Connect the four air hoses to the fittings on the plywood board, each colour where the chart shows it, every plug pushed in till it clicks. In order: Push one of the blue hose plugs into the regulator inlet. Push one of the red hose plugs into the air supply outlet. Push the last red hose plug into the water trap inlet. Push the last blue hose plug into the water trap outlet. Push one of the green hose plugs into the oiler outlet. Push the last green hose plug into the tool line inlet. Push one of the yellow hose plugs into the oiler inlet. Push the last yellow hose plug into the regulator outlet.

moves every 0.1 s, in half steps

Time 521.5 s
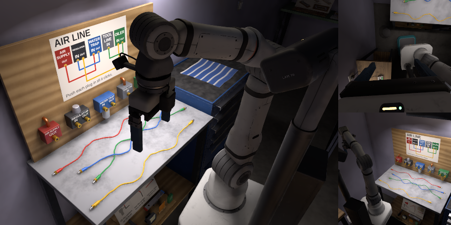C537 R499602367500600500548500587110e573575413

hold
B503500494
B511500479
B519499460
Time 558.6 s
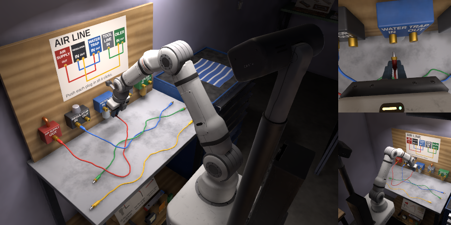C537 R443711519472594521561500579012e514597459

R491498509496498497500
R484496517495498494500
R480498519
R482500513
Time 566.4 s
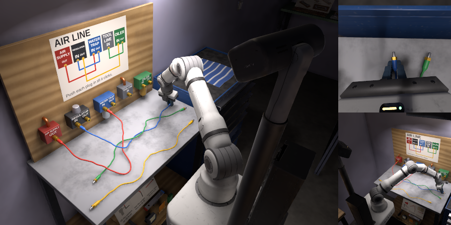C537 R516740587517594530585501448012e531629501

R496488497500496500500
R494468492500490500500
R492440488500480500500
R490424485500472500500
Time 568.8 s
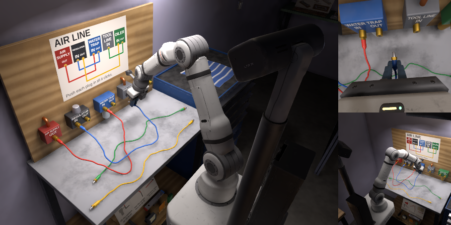C537 R463705533473594521562501579012e526593462

R433530477
R446530489
R461522497
R475516499
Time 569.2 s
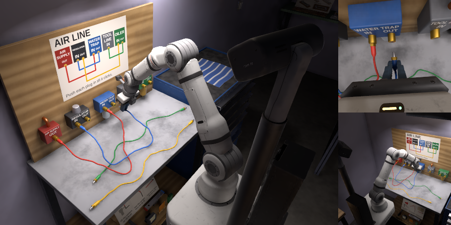C537 R453710530472594521561500579012e519597464

R488508499
hold
hold
hold
hold
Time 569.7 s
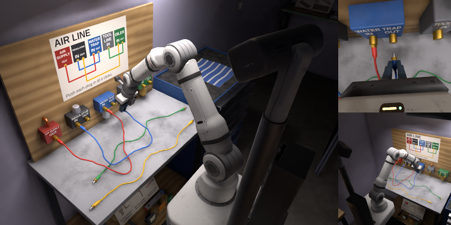C537 R452711530472594521561500579012e518598464

R491498509496500497500
R480496519496500495500
R478498519
R483500515
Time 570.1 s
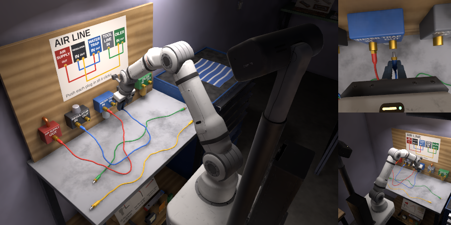C537 R448711533474595519561501579012e515600466

R486498511
R484498512
R478500515
R477498520
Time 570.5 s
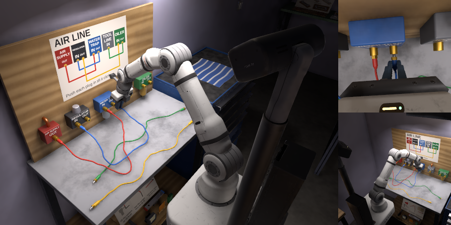C537 R445711535475595518561501579012e513603468

R473500522
R471500523
R471500523
hold
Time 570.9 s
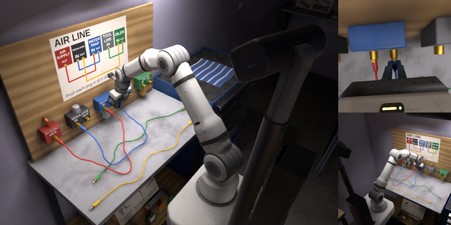C537 R444711537477596517561501579012e511606470

hold
hold
hold
R489498510
R497498504
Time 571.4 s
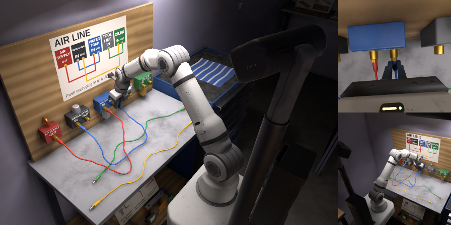C537 R444711537476596517561501579012e512605470

R502498499
R504496498
R505496497
hold
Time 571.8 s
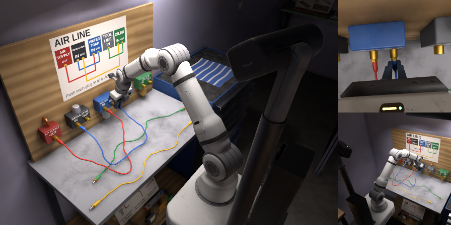C537 R444711537474595519561501579012e513604469

hold
R505496497500500500517
hold
hold
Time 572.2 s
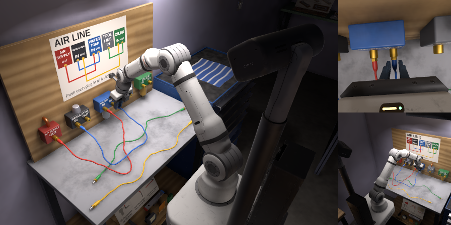C537 R445711536474595519561501579026e513604469

hold
hold
hold
R503490496
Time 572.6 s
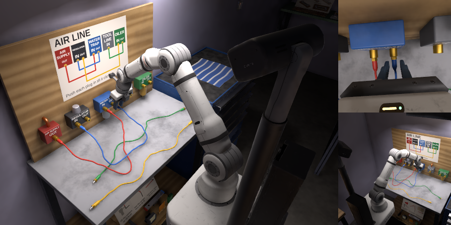C537 R445711536474595519561501579029e513603468

R510474493
R525456492500508500500
R540448496500520500500
R556454506500530500500
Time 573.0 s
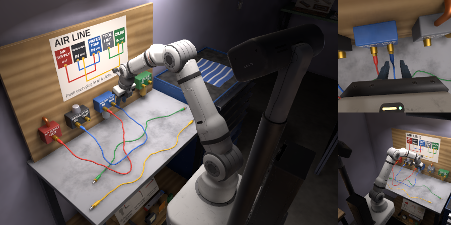C537 R451702535476595521568501574029e517598465

R567472518501536497500
R575488530501538497508
R573498536500540500500
R574504537500540500500
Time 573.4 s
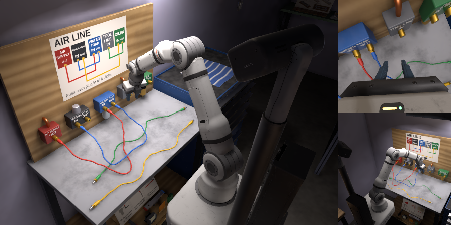C537 R466700541483595527585501552037e524594463

R572506538502540499500
R571506536502540499500
R570504535502540499500
R570504535500540500500
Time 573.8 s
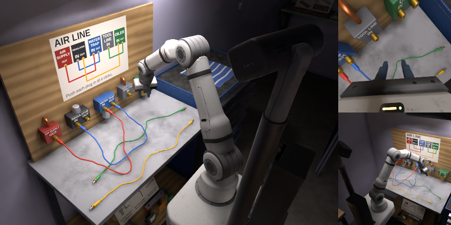C537 R480701549491595532597500526037e528594466

R569504536500540500500
R569506537502540499500
R569504536502538499500
R569504536502538499500
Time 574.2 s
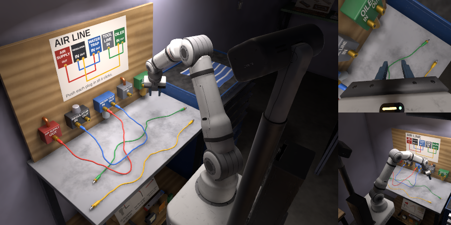C537 R494702557500594533600500498037e531595469

R569504536500540500500
R569506536500540500500
R569506536502540499500
R570508535501540497500
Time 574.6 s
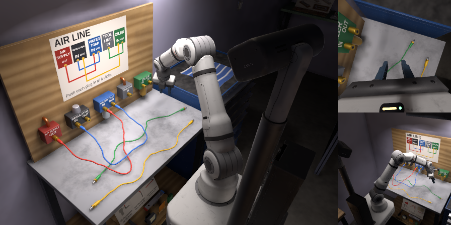C537 R509703564510594532595500469037e535597474

R570512535502540499500
R570520535500540500500
R567528532500540500500
R562540527502538499500
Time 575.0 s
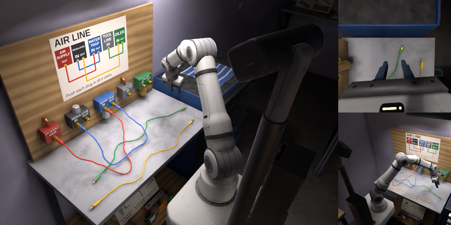C537 R523708571519594527582500443037e538601480

R556552524502538499500
R548560517502538499500
R537564511502536499500
R525560506502528499500
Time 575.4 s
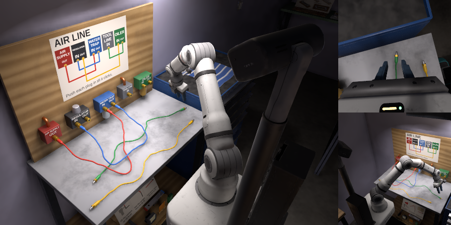C537 R532721574526594522565500424037e539609489

R515554499500520500500
R508544498500512500500
R504534498
R502522499
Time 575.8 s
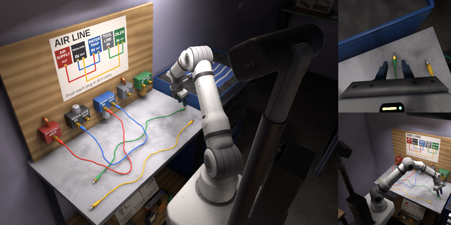C537 R533729574527594520559500419037e538614493

hold
hold
hold
R500514500
R498528501
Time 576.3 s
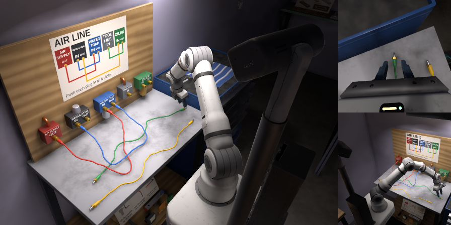C537 R534731574527594521559501419037e538615494

R498536501
R499534503
R500532500
R500526500
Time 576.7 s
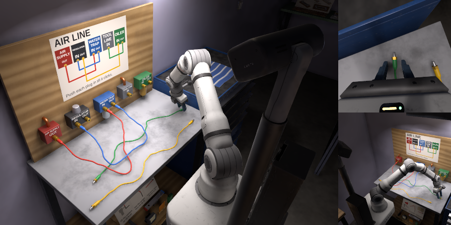C537 R533738575527594520559500419037e537620497

R500518500
R500514500
hold
hold
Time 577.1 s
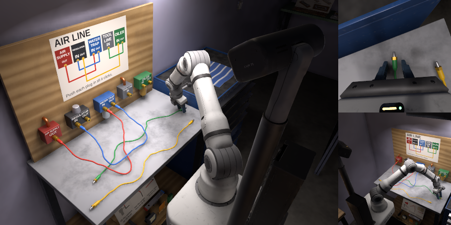C537 R533740575527594520559500419037e537621498

R500506500500500500463
hold
hold
hold
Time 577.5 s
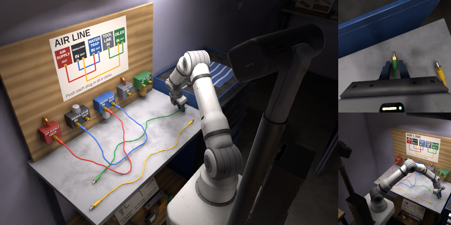C537 R533740575527594521559500419019e537621498

hold
hold
hold
hold
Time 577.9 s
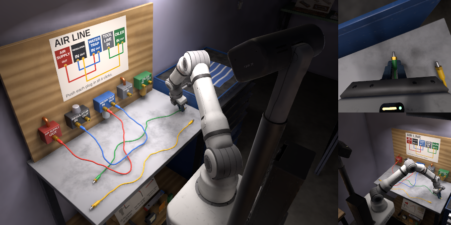C537 R533740575527594521559500419012e537621498

R500494500500496500500
R500484500500490500500
R498470501500480500500
R497462499500472500500
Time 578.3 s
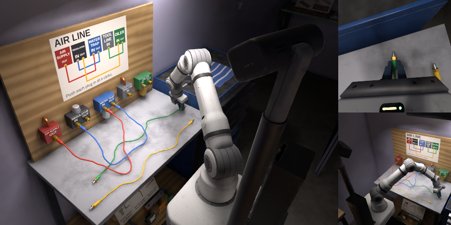C537 R533737575525594523567500426012e537619496

R496458500500466500500
R494458501500464500500
R492458502500462500500
R490458503500462500500
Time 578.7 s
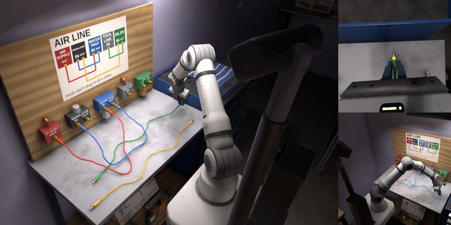C537 R531728575518594529584501446012e540612491

R490462503498462501500
R488462503498462501500
R487462506500460500500
R485464505500460500500
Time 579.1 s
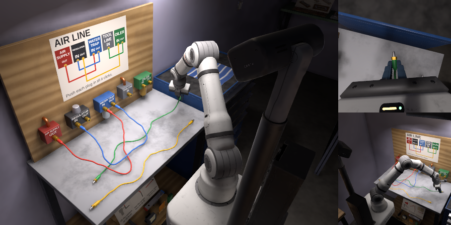C537 R529720576509594533596500472012e542606487

R483466506500462500500
R479468508500462500500
R476470510500462500500
R474472510500462500500
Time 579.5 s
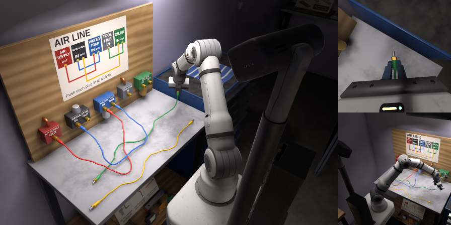C537 R524714577500594534600500498012e543604485

R472476511501462502500
R470480512501460502500
R468484511500460500500
R464488513500460500500
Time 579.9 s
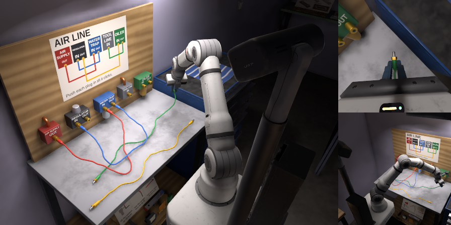C537 R518710580491594533596500526012e543603485

R462492514498462501500
R465492515500462500500
R466492517500462500500
R463494516500460500500
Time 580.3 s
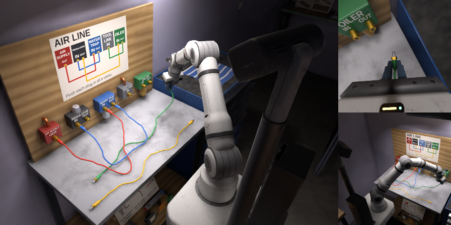C537 R510708583482594529586501551012e542606487

R462498518500460500500
R464500518501462502500
R468502516501466502500
R471504514500470500500
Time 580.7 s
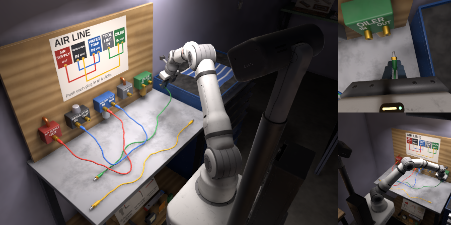C537 R503709587475594523569501572012e541612492

R473506513500476500500
R477508511500482500500
R481508511500490500500
R485510510500496500500
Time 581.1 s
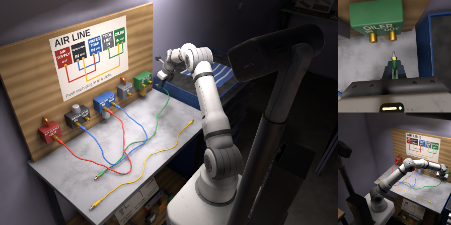C537 R498710589472594520561501579012e539617495

R490506507
hold
hold
hold
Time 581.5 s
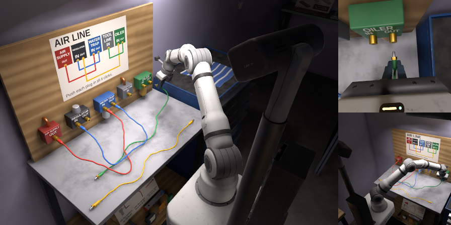C537 R498711590472594521561501579012e538618496

R489500510498500496500
R477498518497498495500
R476500519
R483500515499500498500
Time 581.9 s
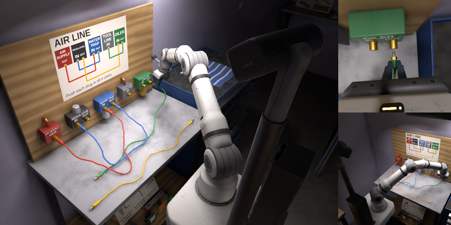C537 R494711593474595519560500580012e536622498

R486498511
R484498512
R478500515
R476500519
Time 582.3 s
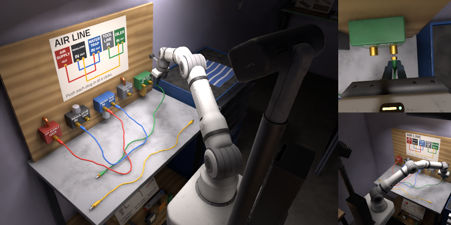C537 R491711595475595518561500580012e534626500

R472500520
R470500521
R474500519
hold
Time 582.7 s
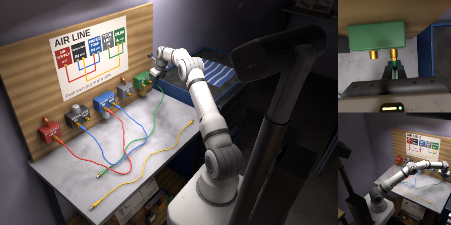C537 R489711596477596517561501579013e532631502

hold
hold
R488498508
R496498502
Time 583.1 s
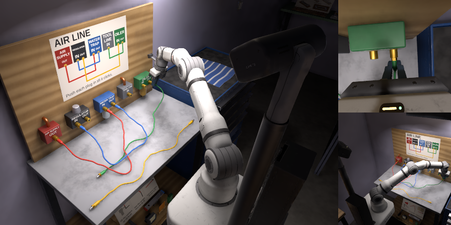C537 R489711596476596518561501579012e532630502

R500498500
R503498496
hold
hold
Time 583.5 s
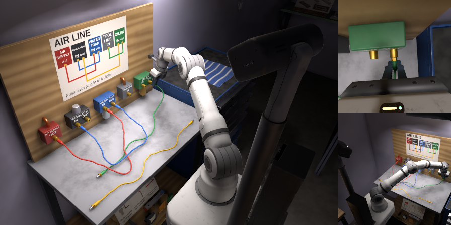C537 R489711596475595519561500579012e533627501

R503498496498500501517
hold
hold
hold
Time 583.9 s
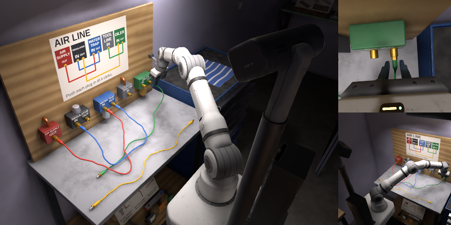C537 R490711596475595519561501579029e533628501

hold
hold
R502496499
R508480494
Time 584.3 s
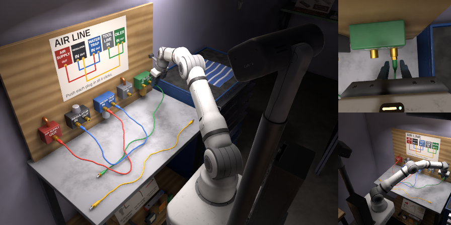C537 R490711596474595518561501579029e533627501

R513462485500498500500
R510444462500494500500
R501442439500486500500
R483460415500478500500
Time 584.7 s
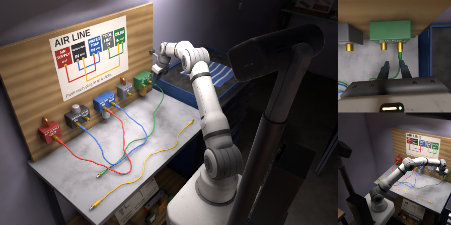C537 R491700587473595517555501583029e535617494

R466484399500472500500
R455500390500470500500
R453502390498468501500
R454504391498466501500
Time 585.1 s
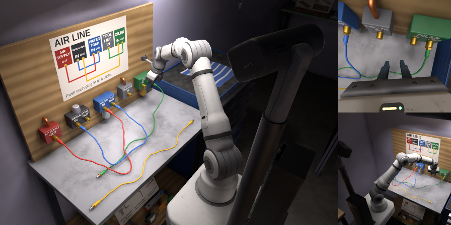C537 R482700564470595511536501593029e534604482

R454504391498466501500
R453506390498466501500
R453504390498466501500
R454504391500466500500
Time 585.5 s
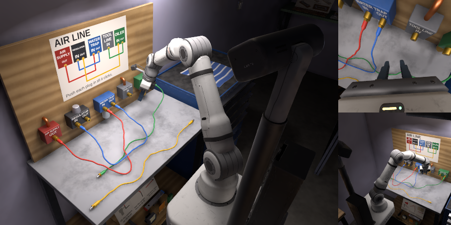C537 R473701541468595503512501599029e531597472

R454504391500466500500
R454504391498466501500
R454504391498466501500
R454504391499466503500
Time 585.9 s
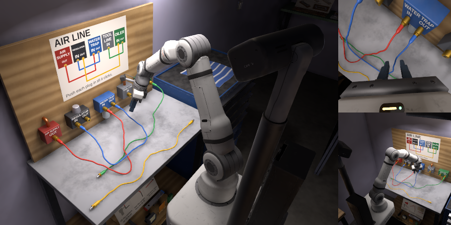C537 R463702519468595495488501599029e528592462

R454504391499466503500
R454504391498464501500
R452504392498464501500
R452504392498466501500
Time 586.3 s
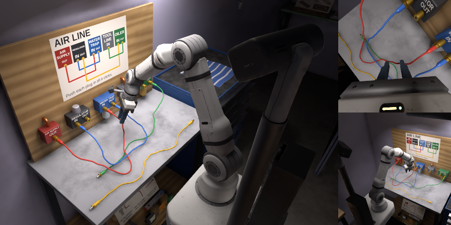C537 R454703496469594487463501593029e525589454

R454504391500466500500
R454504391500466500500
R454506391498468501500
R456510392498468501500
